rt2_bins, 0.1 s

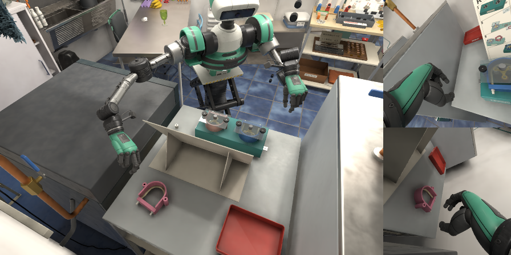R 573 -657 144, 38 -29 -88, 81 56 16, 38, tips 15 20 124, 23 73 125, 6 73 125, -10 40 66, -21 39 60. L 560 54 197, 16 -3 -99, -97 20 -17, 15, tips 15 -25 124, 15 -68 125, 6 -43 75, -10 -40 66, -21 -39 59. Base. Camera 1074 -574 834, -64 22 -73, 35 94 -2

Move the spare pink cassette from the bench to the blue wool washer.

0 133 131 119 128 128 127 154 128 128 128 128 128 128 128 128 128 128 128 128 128 128 128 128 128 128 128 128 128 214 128 128 128 128 128 128 128 128 128 128 128 128 128 128 128 128 128 128
